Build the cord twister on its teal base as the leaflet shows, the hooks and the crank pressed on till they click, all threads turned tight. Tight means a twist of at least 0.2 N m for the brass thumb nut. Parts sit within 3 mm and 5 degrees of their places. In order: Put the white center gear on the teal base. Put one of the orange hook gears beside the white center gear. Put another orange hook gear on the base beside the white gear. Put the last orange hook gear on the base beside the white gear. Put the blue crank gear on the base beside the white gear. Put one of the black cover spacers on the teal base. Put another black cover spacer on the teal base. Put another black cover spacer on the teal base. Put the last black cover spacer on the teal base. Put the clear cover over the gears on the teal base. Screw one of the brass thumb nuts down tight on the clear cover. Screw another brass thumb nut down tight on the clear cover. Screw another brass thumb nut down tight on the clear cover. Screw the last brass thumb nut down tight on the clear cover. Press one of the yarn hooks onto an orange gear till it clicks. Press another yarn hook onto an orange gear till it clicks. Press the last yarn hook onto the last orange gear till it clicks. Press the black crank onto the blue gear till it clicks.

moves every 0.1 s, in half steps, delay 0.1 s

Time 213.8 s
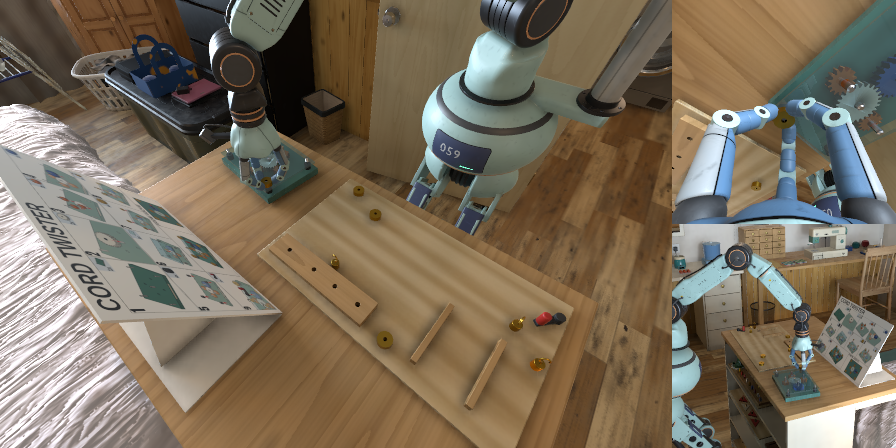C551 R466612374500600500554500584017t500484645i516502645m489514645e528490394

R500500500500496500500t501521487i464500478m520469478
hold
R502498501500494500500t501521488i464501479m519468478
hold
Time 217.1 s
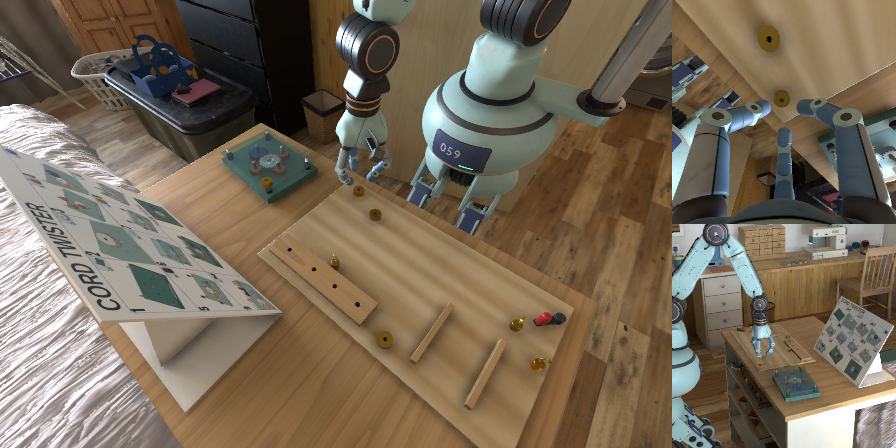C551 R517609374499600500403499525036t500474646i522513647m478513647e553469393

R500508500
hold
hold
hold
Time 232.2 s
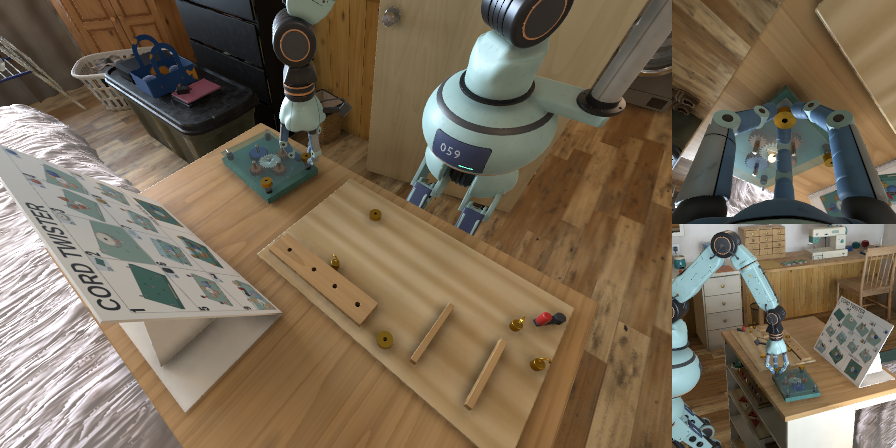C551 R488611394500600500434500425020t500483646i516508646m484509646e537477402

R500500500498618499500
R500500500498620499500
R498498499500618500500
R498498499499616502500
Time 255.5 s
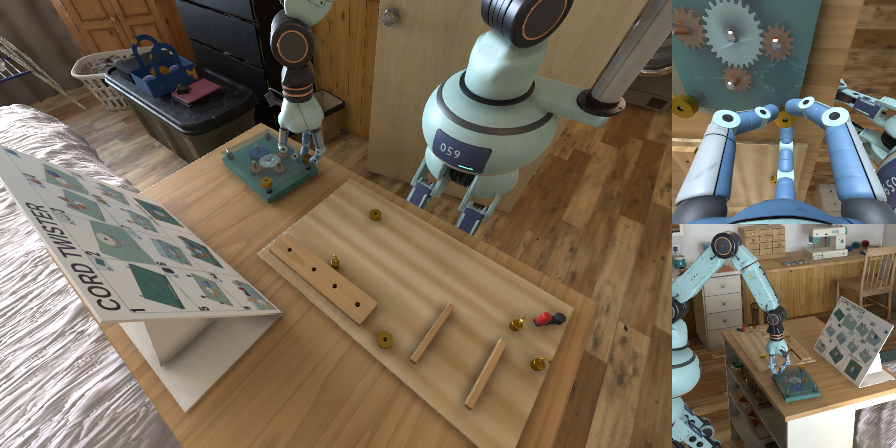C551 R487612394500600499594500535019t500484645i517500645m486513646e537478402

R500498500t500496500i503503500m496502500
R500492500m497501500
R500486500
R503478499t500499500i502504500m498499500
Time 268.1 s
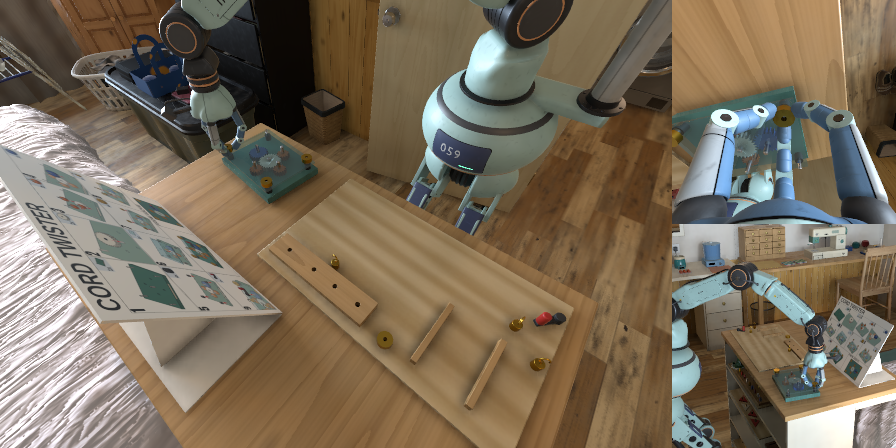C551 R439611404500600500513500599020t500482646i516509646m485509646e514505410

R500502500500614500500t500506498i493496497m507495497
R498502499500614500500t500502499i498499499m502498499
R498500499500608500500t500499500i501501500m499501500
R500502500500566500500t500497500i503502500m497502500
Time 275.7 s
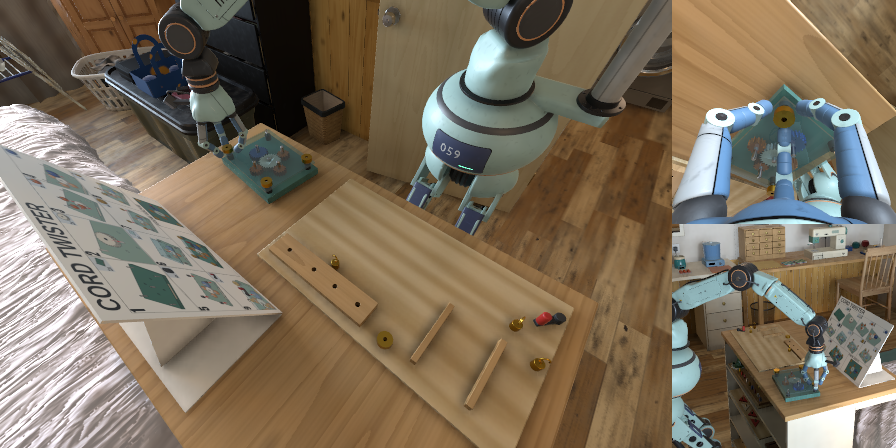C551 R438611404500600500548500588032t500476647i521512647m479512647e514505410

R500500500500382500500
R500500500500384500500
R500500500500382500500
R500500500500382500500
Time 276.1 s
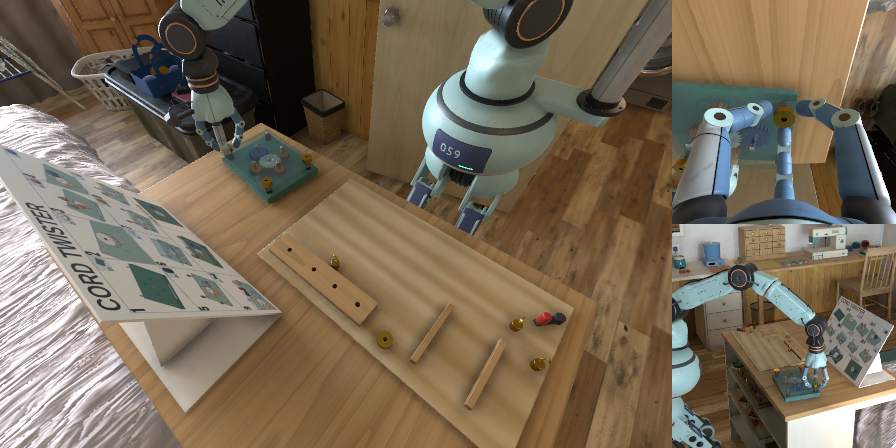C551 R438612404500600500450500587032t500476646i521512647m479512647e514505410

R500500500502382501500
R500500500502382501500
R500500500500384500500
R500500500501380498500
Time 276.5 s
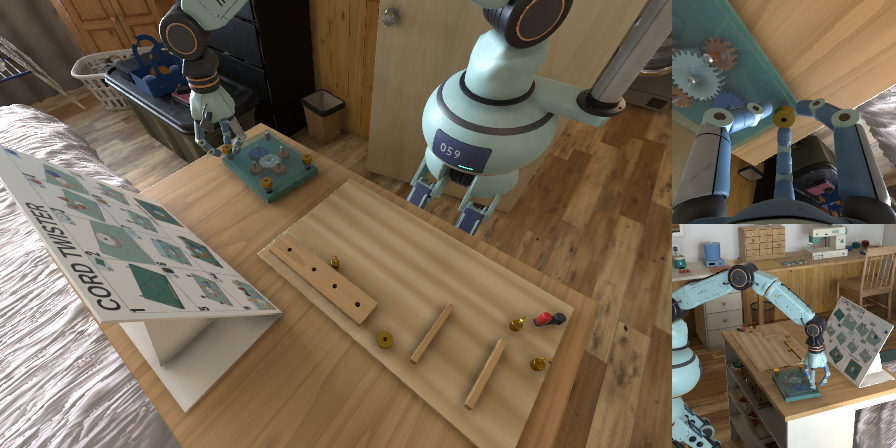C551 R438611404499600500404500527032t500476646i521512647m479512647e514505410

R500500500502380501500
R500500500502380501500
R500500500500382500500
R500500500500382500500
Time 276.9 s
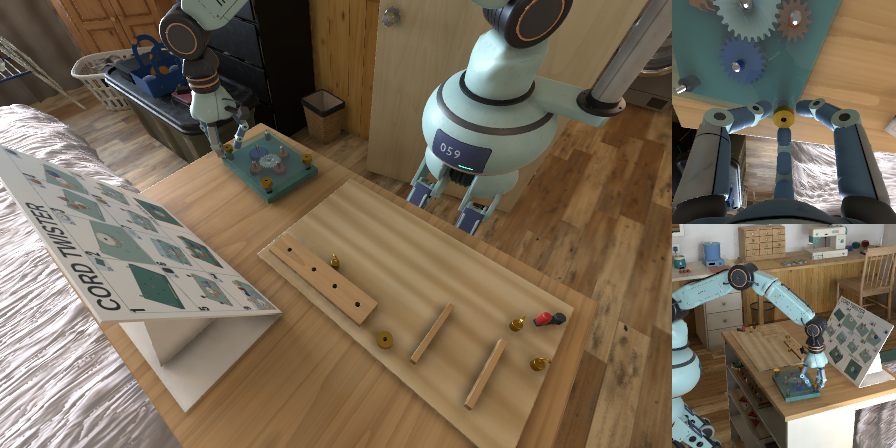C551 R438611404500600500419500441032t500476646i521512647m479512647e514505410

R500500500502384501500
R500500500502382501500
R500500500502380501500
R500500500500382500500
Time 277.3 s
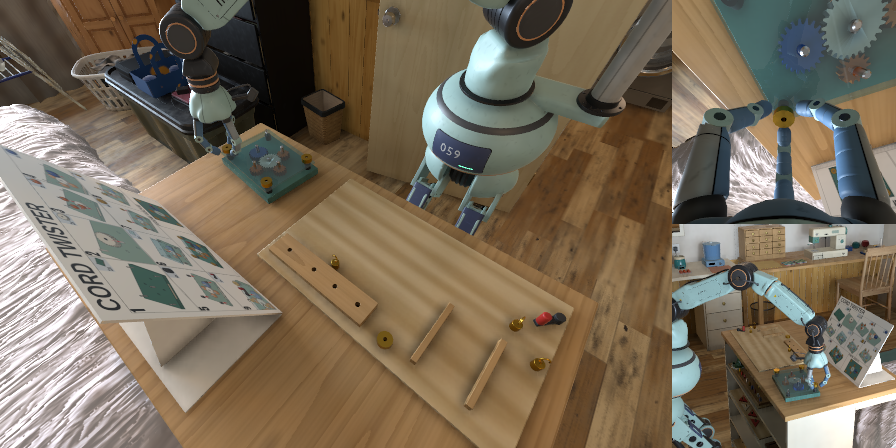C551 R438611404500600500496500400032t500476646i521512647m479512647e514505410

R500500500500382500500
R500500500502382501500t500504500i496497500m504497500
R500500500502382501500
R500500500502388501500t500504500i495497500m505497500
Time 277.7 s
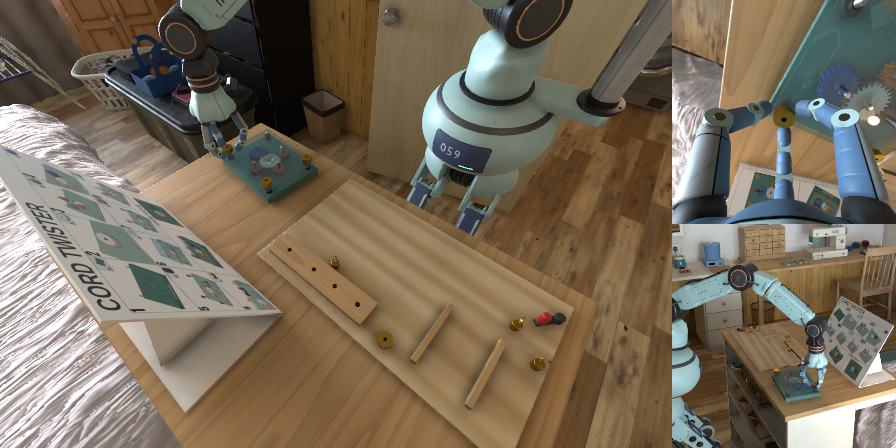C551 R438611404500600500582500443028t500478646i519511647m481511647e514505410

R500500500500432500500t500504501i495497500m505497500
R500498500500476500500t500504501i499500500m505497500
R500500500t500501499i497498498m503499498
Rt500504497i493495496m507496496
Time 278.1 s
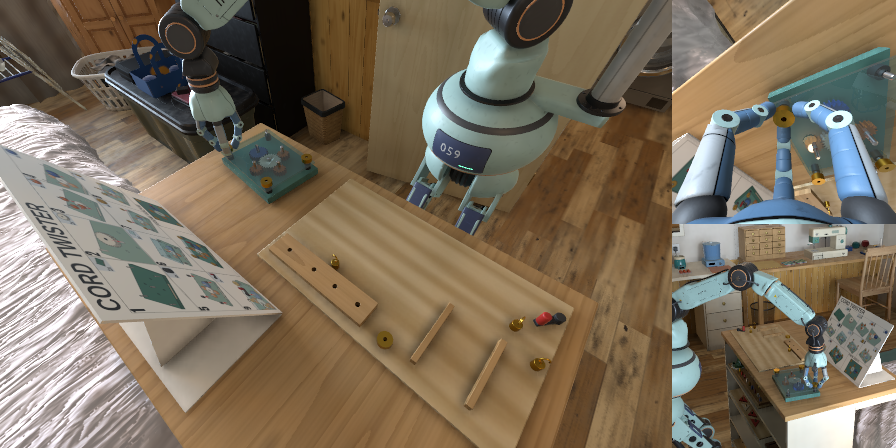C551 R438611404500600500598500482022t500481648i517511648m484509648e514505410

Rt500506496i491493495m509496495
Ri491494496
R500498500500528500500t500505498i492495496
R500498500500574500500
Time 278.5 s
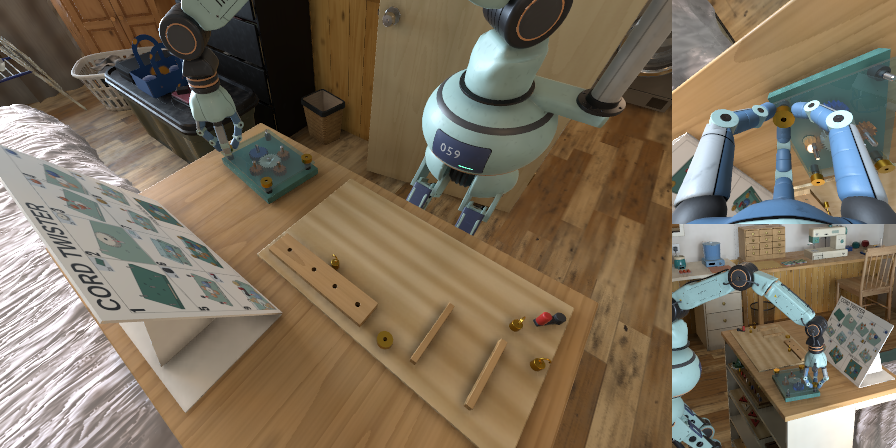C551 R438612404500600500598500482020t500481646i516509647m485509647e514505410

R500498500500606500500
R500498500498618499500
R500498500498620499500t500506497i489496495m509493495
R500498500500618500500t500507497i488495495
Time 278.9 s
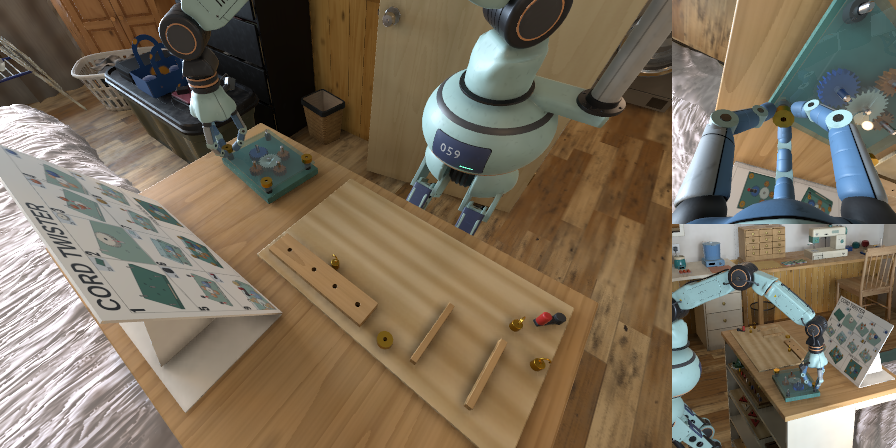C551 R438612404500600500554500416020t500481646i517508647m485510647e514505410

R500498500500618500500i488495494m510492494
R500498500500618500500t500507497
R499498502498618499500
R500498500498618499500
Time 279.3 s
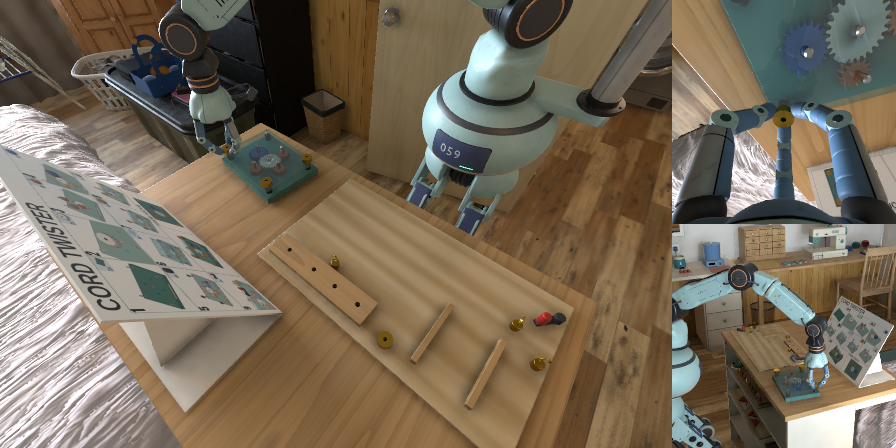C551 R438612404500600500468500405020t500481646i516508646m485509647e514505410

R502498501500618500500
R502498501500618500500
R502498501498620499500
R502498501498620499500
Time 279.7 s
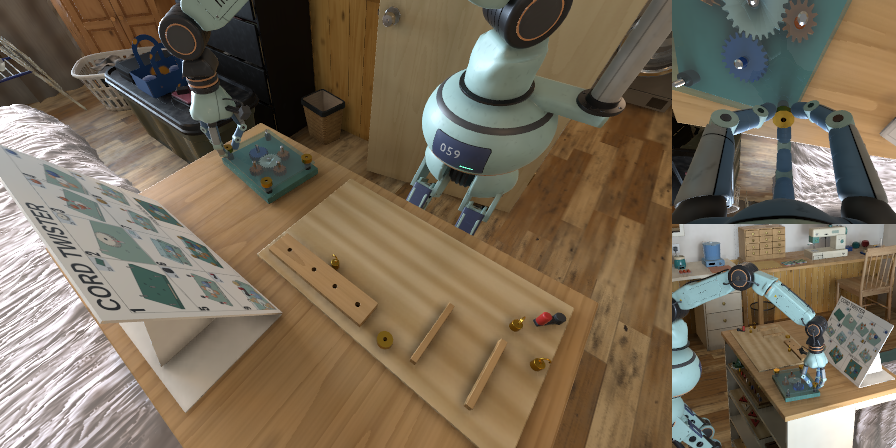C551 R438612404500600500411500455020t500482646i516509646m485509647e514505410

R502498501500618500500
R502498501500618500500
R502498501500618500500
R502498501498618499500
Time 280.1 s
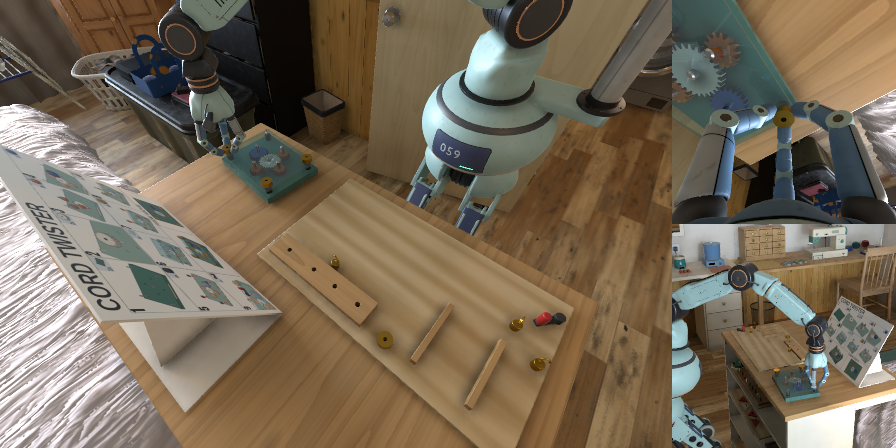C551 R438612404500600500410500543020t500482646i516509646m485509646e514505410

R501498498497618501500i488496495m510492495
R501498498500618500500
R501498498500618500500
R500498500500618500500
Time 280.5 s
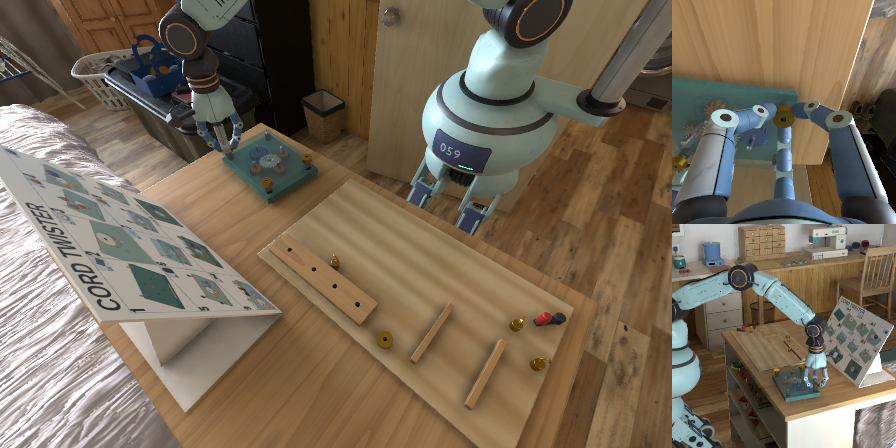C551 R438612404500600500477500597020t500482646i516509647m485509647e514505410

R500498500500618500500
R501498498500616500500
R501498498499618502500t500504498i494497497m505496497
R500498500499618502500t500499500i499500500m501500500
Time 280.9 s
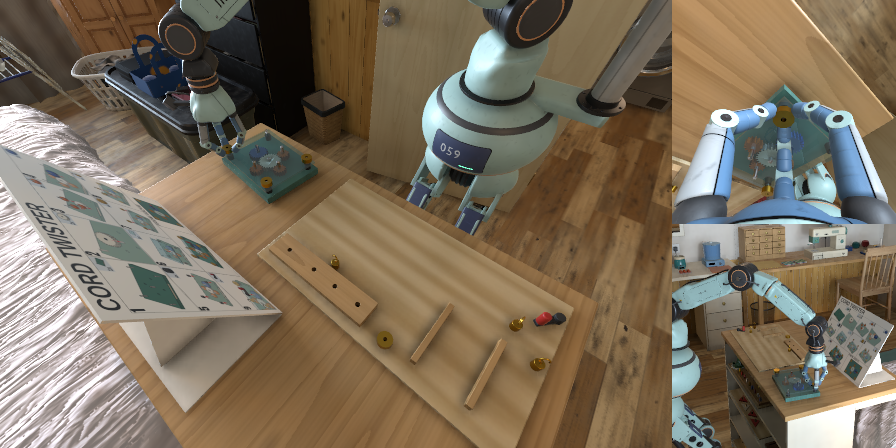C551 R438612404500600500562500579020t500482646i516509647m485509647e514505410

R500498500498592499500t500498500i502501500m498501500
R500498500498544499500t500496500i503502500m496502500
hold
Rt500499500i502502500
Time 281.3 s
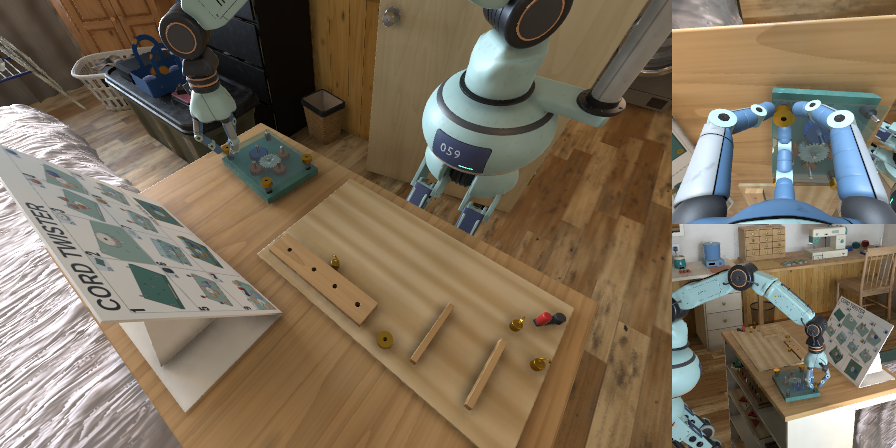C551 R438611404500600499596500527025t500479646i518510647m483511647e514505410

Rt500499500i502501500m497501500
R500500500502472501500m498501500
R500500500502426501500
R501500498500392500500t500499501
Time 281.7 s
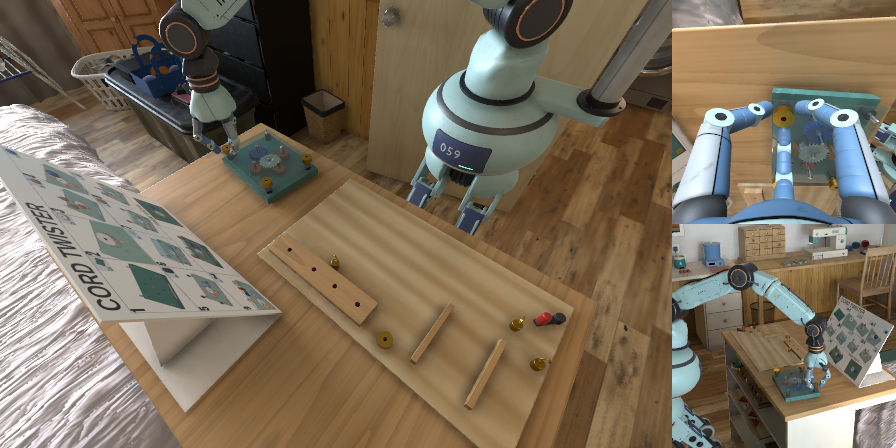C551 R438611404500600500591500542031t500477646i520512647m479512647e514505410

R500500500500384500500
R500500500502384501500
R500500500502382501500
R500500500500382500500
